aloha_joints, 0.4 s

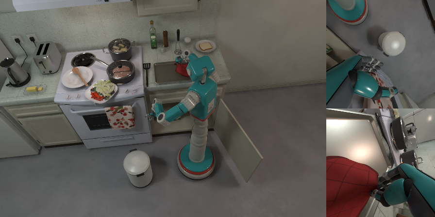R joints 52 38 -11 71 59 -81 -51, 450 -269 986, 19 -15 -97, 70 71 3, 2, tips 7 16 81, 14 27 81, 2 29 83, -8 29 81, -17 30 72. L joints 38 42 -56 92 20 -95 -78, 346 269 849, 42 84 -35, 23 27 93, 44, tips 10 -4 82, 14 -58 82, 3 -58 83, -8 -58 80, -18 -60 72. Torso joints 397. Camera -499 966 2346, 42 -45 -79, -77 -64 -5
[0.660, 0.729, -0.979, 1.613, 0.347, -1.649, -1.368, 0.70, 0.010, -0.004, 0.082, 0.014, -0.058, 0.082, 0.003, -0.058, 0.083, -0.008, -0.058, 0.080, -0.018, -0.060, 0.072, 0.906, 0.672, -0.192, 1.239, 1.024, -1.415, -0.886, 0.03, 0.007, 0.016, 0.081, 0.014, 0.027, 0.081, 0.002, 0.029, 0.083, -0.008, 0.029, 0.081, -0.017, 0.030, 0.072, 0.397]

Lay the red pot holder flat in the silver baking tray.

[0.660, 0.729, -0.979, 1.613, 0.348, -1.649, -1.368, 0.69, 0.010, -0.004, 0.082, 0.014, -0.058, 0.082, 0.003, -0.058, 0.083, -0.008, -0.059, 0.080, -0.018, -0.059, 0.072, 0.747, 0.667, -0.172, 1.362, 1.011, -1.341, -0.841, 0.00, 0.012, 0.039, 0.073, 0.011, 0.018, 0.075, 0.004, 0.022, 0.079, -0.008, 0.028, 0.081, -0.017, 0.030, 0.072, 0.397]
